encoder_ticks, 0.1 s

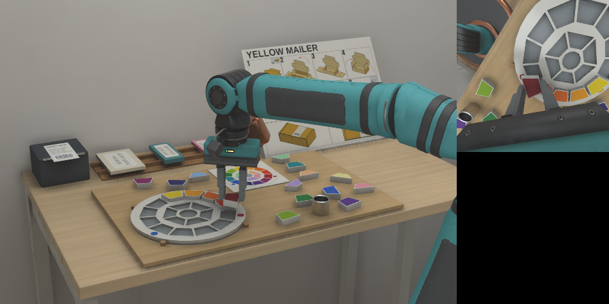R joints -44 -20 115 0 85 61, 340 273 64, 0 0 -100, 28 96 0, 31. Camera -981 401 667, 93 -8 -36, -9 -100 0
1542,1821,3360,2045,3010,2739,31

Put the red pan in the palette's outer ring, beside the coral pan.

1515,1820,3369,2045,3003,2697,0
